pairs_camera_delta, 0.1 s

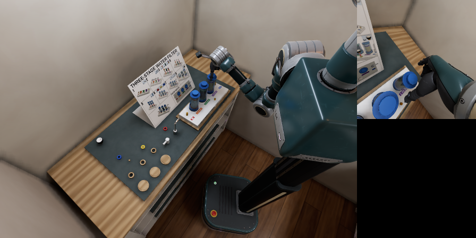R 204 -276 1104, -1 56 83, 26 -79 55, 71, tips 16 -12 123, 15 105 124, 6 44 77, -10 40 67, -22 39 62. Base. Camera 954, 0 -57 -82

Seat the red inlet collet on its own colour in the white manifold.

position x=+1 y=-8 z=-11 rotation rx=-0.3 ry=+0.2 rz=-0.1 grip=-13 thumb thumb_x=+0 thumb_y=+13 thumb_z=+1 index index_x=+0 index_y=-8 index_z=+2 middle middle_x=+1 middle_y=+0 middle_z=-2 ring ring_x=+0 ring_y=+0 ring_z=-1 little little_x=+1 little_y=+0 little_z=-3 | base forward=+0 left=+0 turn_left=+0.0
